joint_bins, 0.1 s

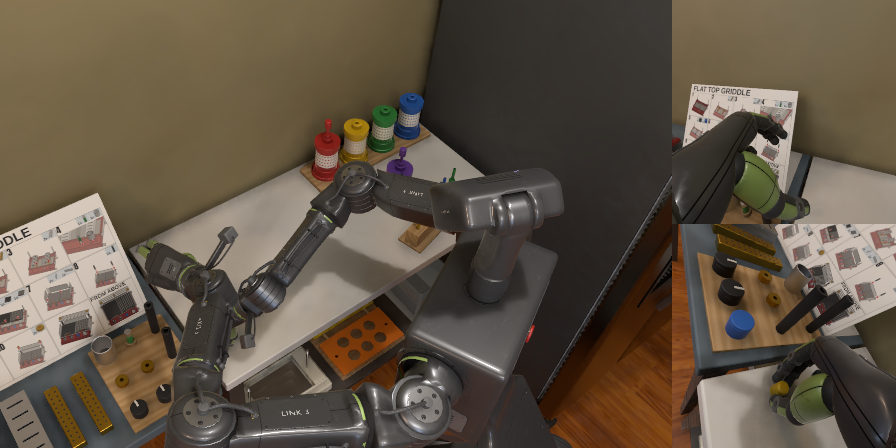R joints 81 3 -107 82 45 -57 76, 507 112 857, 0 1 -100, 92 39 1, 13, tips 15 32 125, 24 60 126, 6 62 125, -10 40 66, -21 39 60. L joints 107 43 -113 108 29 -43 124, 607 95 1084, 39 -52 -76, -92 -25 -30, 80, tips 15 1 124, 23 -94 125, 6 -94 125, -10 -40 66, -22 -39 60. Torso joints 443. Base. Camera -28 694 2148, 28 -60 -75, -88 -48 5

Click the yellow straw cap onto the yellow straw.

128 128 128 128 128 128 128 0 128 128 128 128 128 128 128 127 128 128 128 128 128 128 128 128 128 128 128 128 128 128 214 128 128 128 128 128 128 128 128 128 128 128 128 128 128 128 128 128 128 128
